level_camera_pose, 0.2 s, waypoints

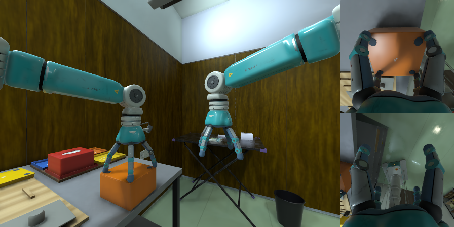R 154 117 426, -2 100 0, 56 1 -83, 126, tips 0 -73 123, 72 0 123, 0 73 123, -72 0 123. L -120 163 402, 0 100 0, 96 0 27, 126, tips 0 72 123, 72 0 123, 0 -71 124, -73 0 123. Base. Head 0 0. Camera 242, 0 0 100, 100 0 0
R539529357498600500556501417126t500500500i500500500m500500500r500500500 L470541351500600500596500527126t500500500i500500500m500500500r500500500 B500500500 E500500

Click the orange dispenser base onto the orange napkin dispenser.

R538529357498600500556501417126i499500500 L469541350501600500596499527126t500504499i501500500m500495500r497500500
